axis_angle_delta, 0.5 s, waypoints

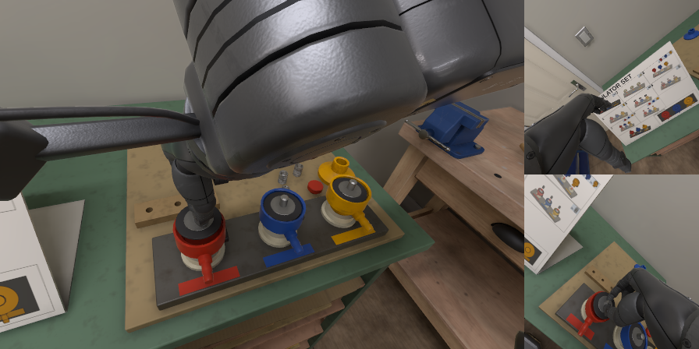R 387 -47 122, 0 0 -100, 99 15 0, 0, tips 15 36 124, 16 57 125, 7 45 62, -10 42 56, -22 42 51. L 329 402 333, 0 0 -100, -100 0 0, 96, tips 15 12 123, 21 -106 124, 4 -106 125, -13 -107 122, -28 -104 102. Base. Head -22 30. Camera 203 -32 346, 66 -32 -68, -36 -93 9

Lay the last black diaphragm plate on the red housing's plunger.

right position: 0.0 0.0 -1.4; gripper: 0.0; thumb: 0.1 0.7 -0.2; index: 0.1 -0.7 -0.3; middle: 0.0 0.0 0.0; ring: 0.0 0.0 0.0; little: 0.0 0.0 0.0
left position: 0.1 0.0 0.0; rotation: 0.89 -0.45 -0.03 0.1
base: 0.0 0.0 0.0
head: 0.1 0.0
